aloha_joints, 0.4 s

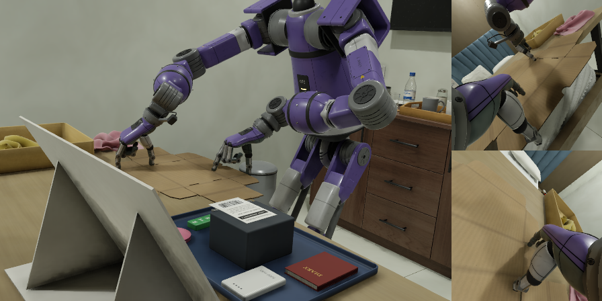R joints 86 19 -85 70 32 -78 74, 595 -112 17, -13 -17 -98, 95 -31 -7, 55, tips 15 0 124, 16 96 125, 6 44 75, -10 40 66. L joints 62 48 -91 129 -6 -67 77, 371 68 17, 16 -5 -99, -92 34 -17, 63, tips 15 6 124, 15 -100 125, 6 -44 74, -10 -40 66. Torso joints 460. Base. Camera 1156 1148 417, -56 -79 -25, -82 57 4
[1.087, 0.843, -1.580, 2.252, -0.109, -1.164, 1.343, 0.65, 0.015, 0.006, 0.124, 0.015, -0.100, 0.125, 0.006, -0.044, 0.074, -0.010, -0.040, 0.066, 1.494, 0.333, -1.489, 1.230, 0.559, -1.368, 1.293, 0.58, 0.015, 0.000, 0.124, 0.016, 0.096, 0.125, 0.006, 0.044, 0.075, -0.010, 0.040, 0.066, 0.460, 0.000, 0.000, 0.000]

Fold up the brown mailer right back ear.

[1.089, 0.875, -1.580, 2.259, -0.107, -1.127, 1.335, 0.65, 0.015, 0.007, 0.124, 0.015, -0.100, 0.125, 0.006, -0.043, 0.074, -0.010, -0.040, 0.067, 1.488, 0.329, -1.486, 1.241, 0.563, -1.393, 1.310, 0.54, 0.015, -0.001, 0.124, 0.016, 0.090, 0.126, 0.006, 0.043, 0.075, -0.010, 0.041, 0.066, 0.460, 0.000, 0.000, 0.000]
